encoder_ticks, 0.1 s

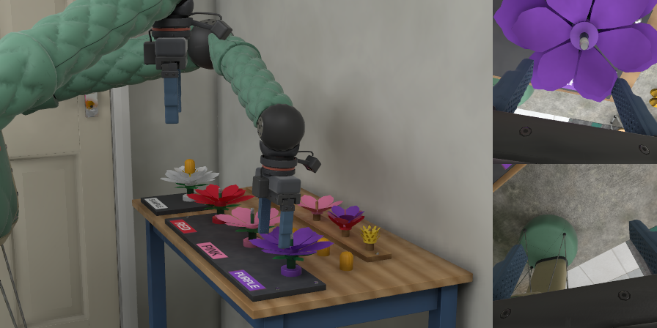R joints 116 71 -85 125 -66 109 -123, 547 -372 362, 0 0 -100, 0 -100 0, 110. L joints 104 5 -107 88 108 -75 98, 724 -219 97, -7 0 -100, 34 -94 -2, 85. Torso joints 542. Camera 612 -1721 565, 4 98 -21, 100 -4 -1
3363,2861,1077,3467,1292,3283,653,110,3228,2106,830,3047,3281,1190,3161,85,542

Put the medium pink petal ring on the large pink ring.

3363,2861,1077,3467,1292,3283,653,110,3232,2107,834,3047,3283,1185,3160,85,542
